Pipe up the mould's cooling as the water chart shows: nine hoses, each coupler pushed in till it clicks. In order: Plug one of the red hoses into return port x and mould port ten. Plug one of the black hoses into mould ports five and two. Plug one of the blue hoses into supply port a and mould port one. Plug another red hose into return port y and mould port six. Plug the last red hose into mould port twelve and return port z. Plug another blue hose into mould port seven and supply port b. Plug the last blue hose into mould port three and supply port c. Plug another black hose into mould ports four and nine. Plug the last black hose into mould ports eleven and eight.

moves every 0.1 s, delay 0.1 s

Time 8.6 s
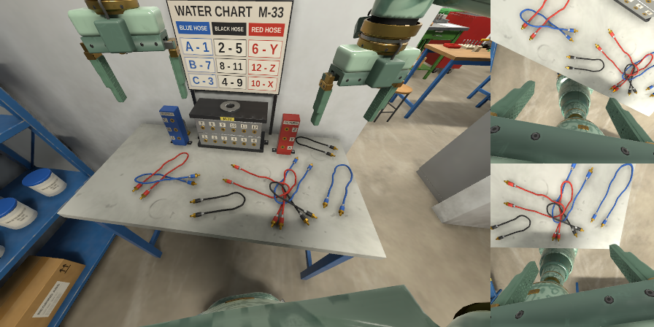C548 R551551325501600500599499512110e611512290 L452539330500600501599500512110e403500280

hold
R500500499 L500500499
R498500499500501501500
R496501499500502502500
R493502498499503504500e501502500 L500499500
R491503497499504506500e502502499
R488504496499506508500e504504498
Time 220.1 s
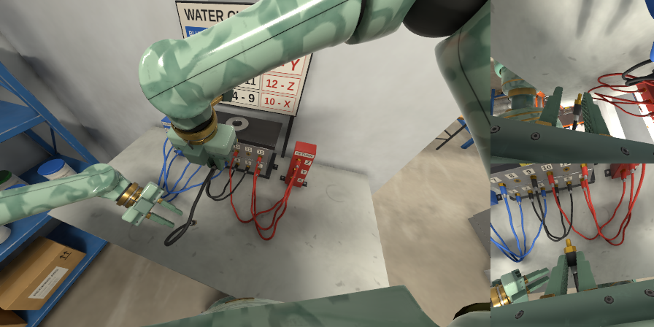C548 R483578315509597525596499470014e548498303 L447624302571568483553464577030e372555257

R498527498 L507506495
R501519498 L505504496
R501518499 L503503498
R500512500500500500500
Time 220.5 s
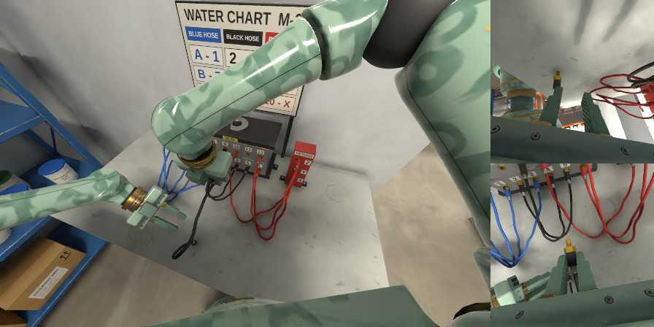C548 R482590315509597525595500468014e542507307 L449627301571568482553464577030e372557258

R500504500 L501500499
L501499499
hold
hold
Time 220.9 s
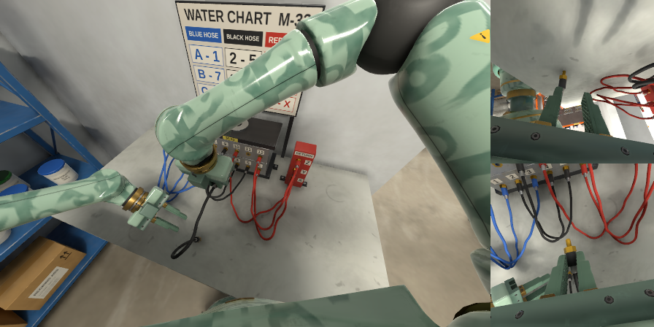C548 R482593315509596525595500468014e542509307 L449627300571568482553464577030e372557258

hold
R500499499
hold
L502503498500499499500
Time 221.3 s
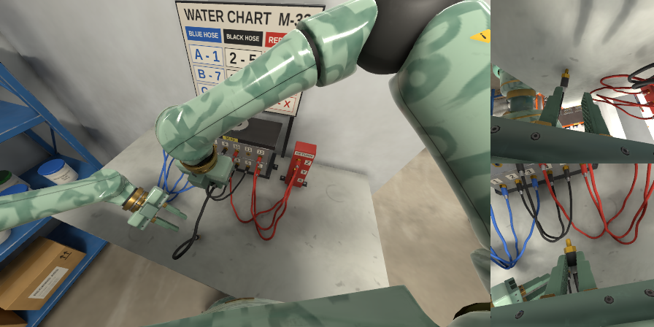C548 R482593315509597525595500468014e542509307 L449627300571568482553464577030e372557258

L505510496499498498500
L510517492498497497500
L517522488498497496500
L520521486499497496500e505514501
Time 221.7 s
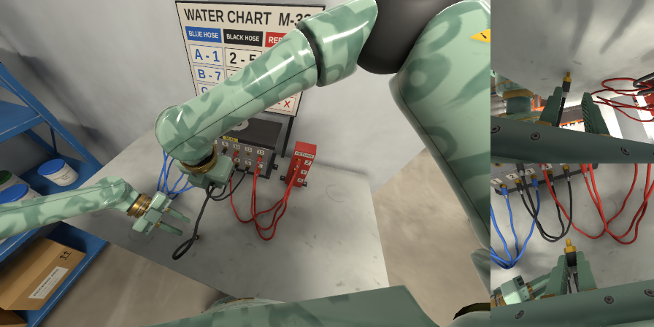C548 R482593315509597525595500468014e542509307 L452632298574565483550464579030e373560258

L519514487e504508502
L516506490500499499500
L511501494
L505501497
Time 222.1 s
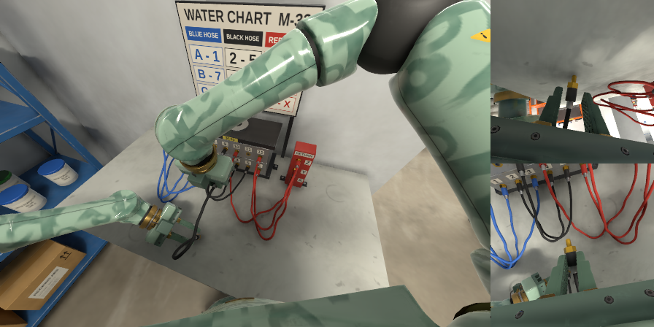C548 R482593315509597525595500468014e542509307 L460637294576563484547463580030e375564259

L502500499
hold
L500499499
L500499499500500500470
hold
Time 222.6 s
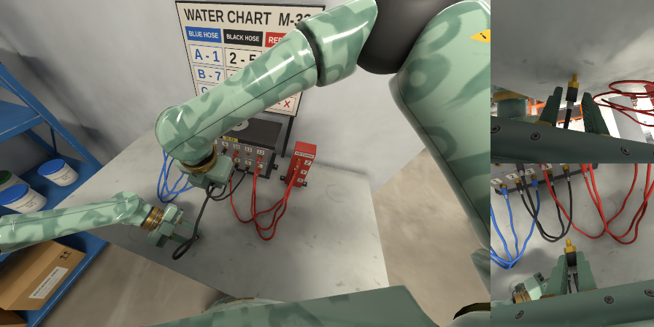C548 R482593315509597525595500468014e542509307 L461638293576563485547463580030e375565259

L500500500
hold
hold
hold
L493491504500500501500
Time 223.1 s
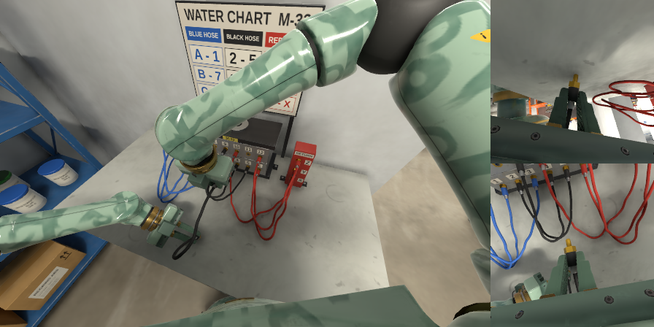C548 R482593315509597525595500468014e542509307 L461638293576563485547463580014e375565259

R501499500 L486481509501501502500
R503500504 L481471518502505507500
R507501509 L482467524504510513500
R512502514 L486467531507514518500
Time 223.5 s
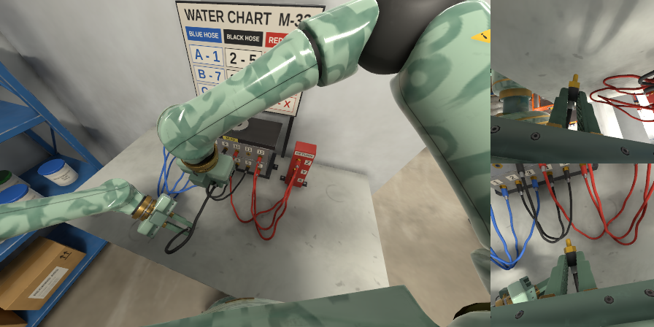C548 R483593316509596525595499468014e542509308 L455629299571568483552465578014e374560259

R516503517 L491470534511517522500
R519505518502500500500 L496474536514519524500
R520507520503500499500 L499478536517520523500
R518508522506500498500 L502481538520521521500
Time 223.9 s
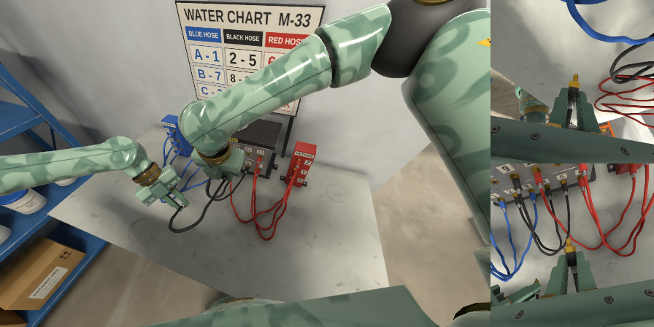C548 R489595323509596526595500468014e548510309 L451617312542589482578474556014e379547271

R514510523509500497500 L504483538522521519500e525476526
R510510522512500497500 L506485538524521516500e522480520
R507510522513500496500 L507486538525521514500
R506512521513500496500 L509487539526521511500
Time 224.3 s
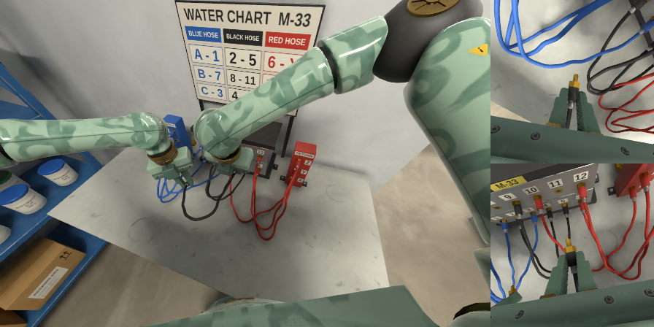C548 R495599332513592538595500468014e550512310 L452610328515599504596485523014e389538282

R505516520512500496500 L511489539527522509500
R504519519510500497500 L513491540528522506500
R504521517508500498500 L514494540527522503500
R504521513505500499500 L514503537524520501500
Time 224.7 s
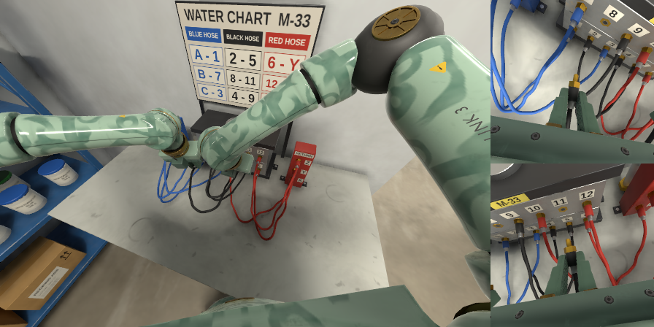C548 R497606341517584551595500468014e545516311 L457606345509593536599495489014e393537286

R503519509 L513512533520516500500
R502515506501500500500 L510518524512510499500
R501511504 L506519514506504499500
L503512505
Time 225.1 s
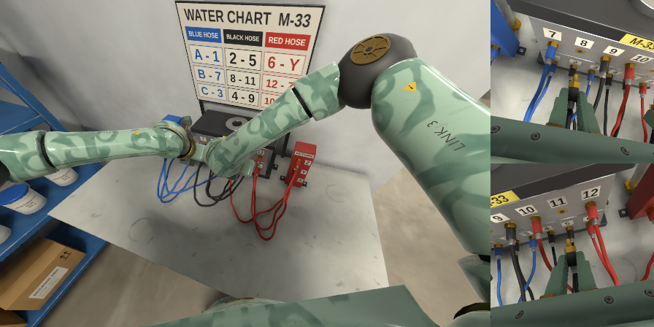C548 R498614345518582554595500468014e544523312 L461612357517583554595500469014e395546286

R500501500
L500500499500501500500
hold
L500500500
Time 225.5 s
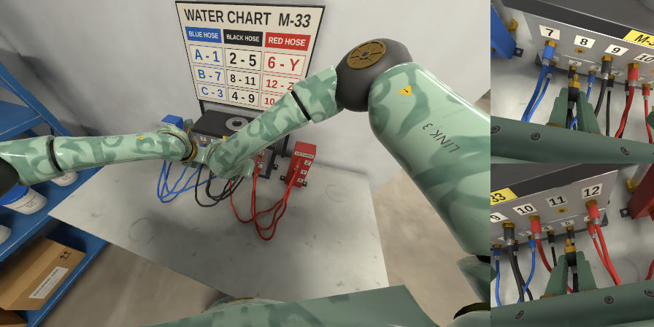C548 R498614346518582554595500468014e544524313 L461614358518582554595500469014e396549287

hold
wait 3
R501499500
R502498504499500500500 L501499504500500501500
R503498510498500500500 L503498508499500501500
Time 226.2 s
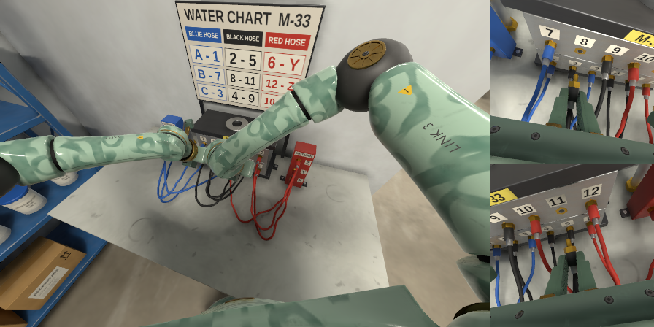C548 R498614346518582554595500468014e544524313 L461614359518582554595500468014e396549287

R505497516497500500500 L504498513499500502500
R506497519 L505499515499500502500
R505498517499500500500 L505499514
R504499513 L504499511
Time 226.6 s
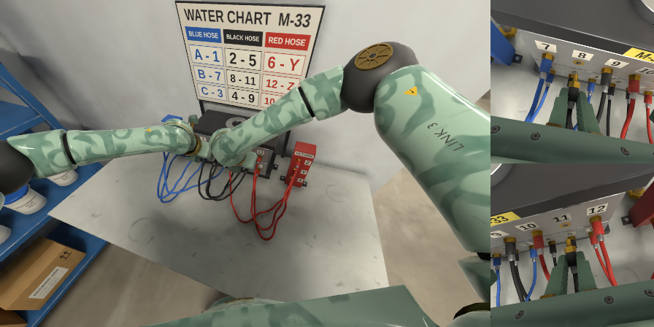C548 R500613353518584551595499468014e547525313 L463614364516583553595502468014e400548290

R503500510 L503500508
R503502508 L503502508
R503502507 L503502507e507499504
R503502507 L502501507
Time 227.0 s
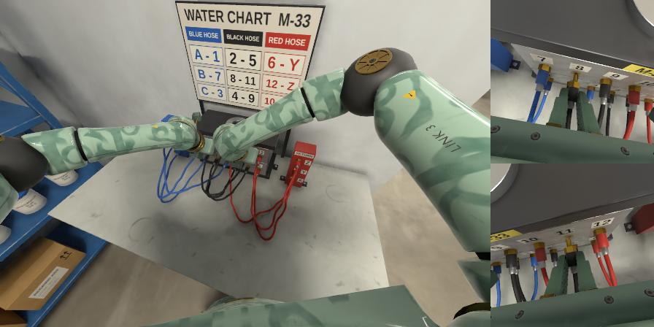C548 R501614357518584551595499468014e548527314 L464614368516583553595502469014e404549292

R503500507 L502500506
R503499507 L502500507
L502500506
R502499505
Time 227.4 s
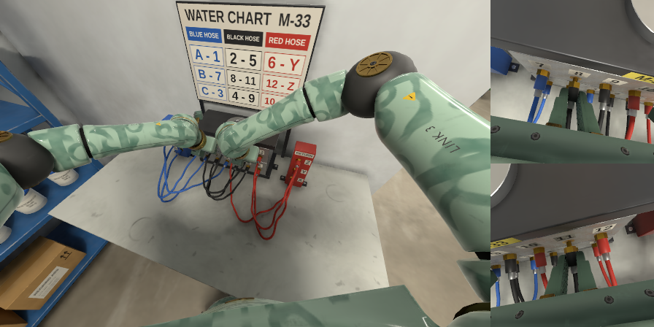C548 R502614359518584551595499468014e550528315 L465614370516583553595502468014e407548293

hold
hold
R502499507 L502500507
R504499510 L504500511
R505499513 L505501513
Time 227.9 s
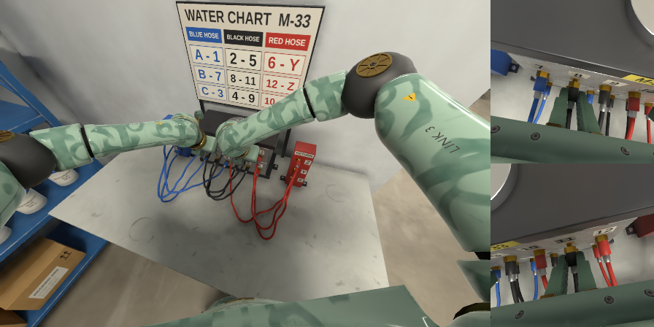C548 R502614360518585550595499468014e550528315 L465614371516584552595502468014e407548294

R505499516e505508502 L505501515
hold
R505500512
hold
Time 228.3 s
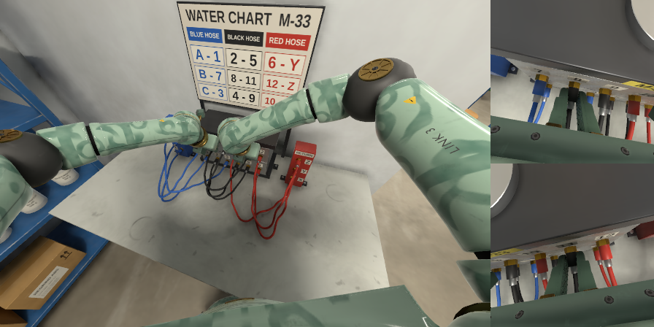C548 R503614362518585550595499468014e552530316 L466614373515584552595502468014e409548296

R504500511502500499500
L504500512
hold
hold
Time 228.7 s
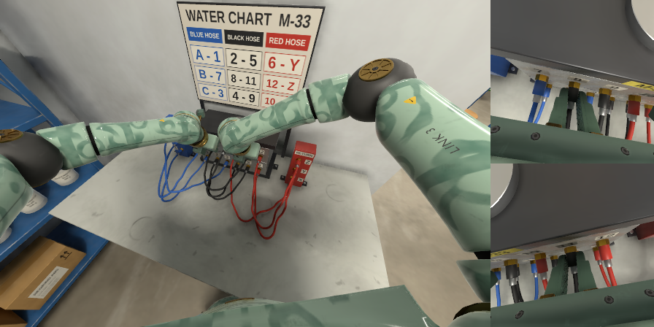C548 R503614362518585549595498468014e552530316 L466614373515584551595502468014e410549296

R502500505501500500500 L502500505501500500500
R500499500500500500512 L500499500500500500512
R500499499 L500499498
R500500497
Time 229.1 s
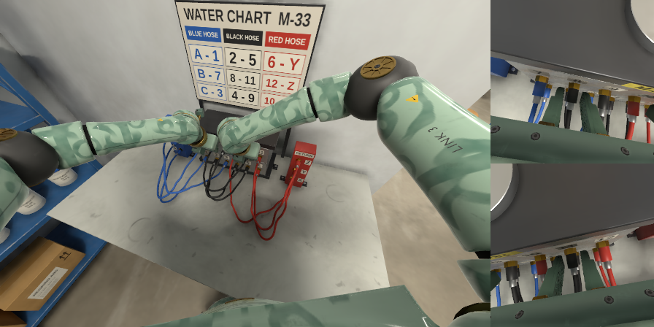C548 R503614360518585549595498468026e551529314 L465613371515585551595502468026e408548293

hold
R499497498500500500505 L499497499501500500503
R499487499 L500489499
R500473497499500500519 L499477497500500500510
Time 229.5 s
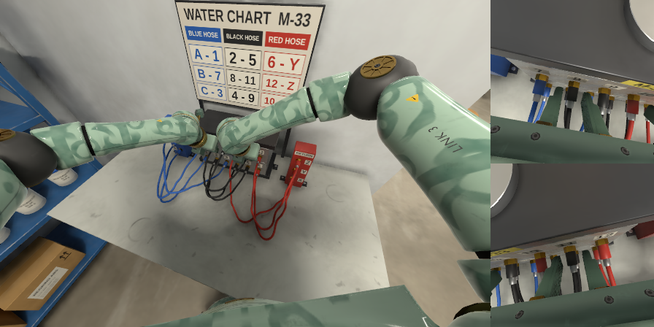C548 R502613360518585549595498468031e551529315 L465613371515584552595502468029e408548294

R501458488497500501500 L496463493500501500500
R502450477493500503514 L492455488500503500517e483472492
R506455466487500505500 L482455481500507500500
R509467460483500506500 L473461475499512500508
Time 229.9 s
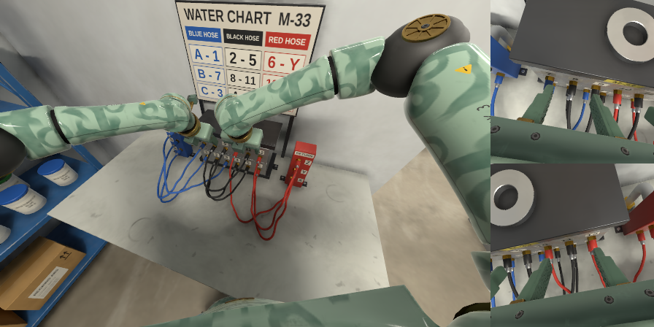C548 R503596353515589543595499469064e556519313 L463598367517584551594502466056e403540292

R508480464485500505500 L472472476495516501500
R505489474489500504500 L478481482492519503500
R503496486493500502500 L488491490492517504500
L495500496493513503500
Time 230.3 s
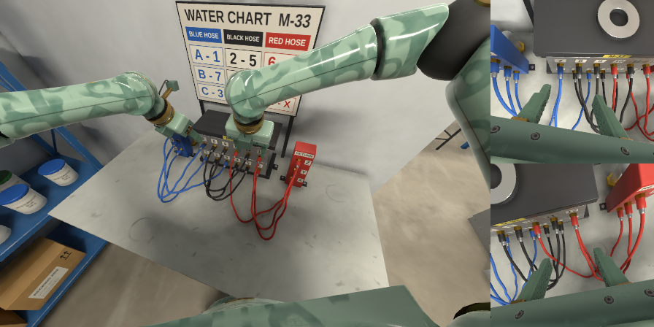C548 R506589341508596526595500469064e567511311 L453587359525588540583501445064e391534284

L499502499495507502500
L499501499
R500499499
hold
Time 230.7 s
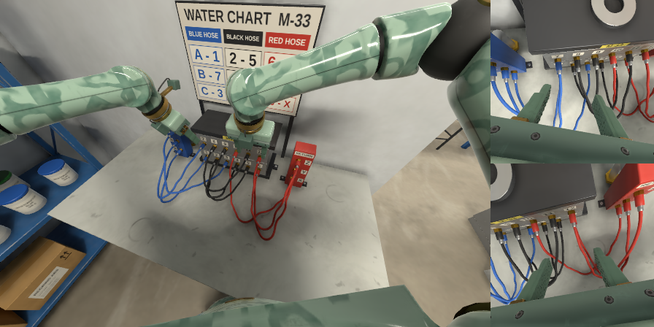C548 R506589340508597524595500469064e567511310 L452588358526591533578500438064e392534284

hold
hold
hold
hold
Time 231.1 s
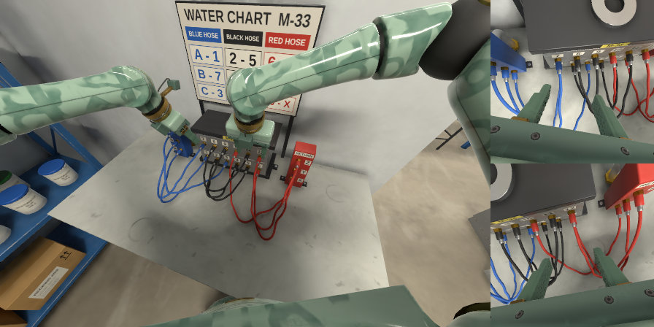C548 R506589340508597524595500469064e567511310 L452588358526591533578500438064e392534284

hold
hold
hold
hold
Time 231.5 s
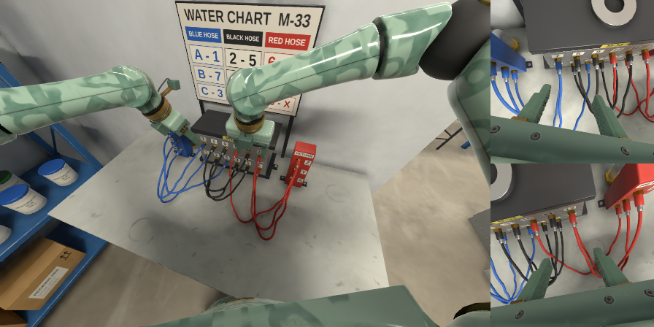C548 R506589340508597524595500469064e567511310 L452588358526591533578500438064e392534284

done
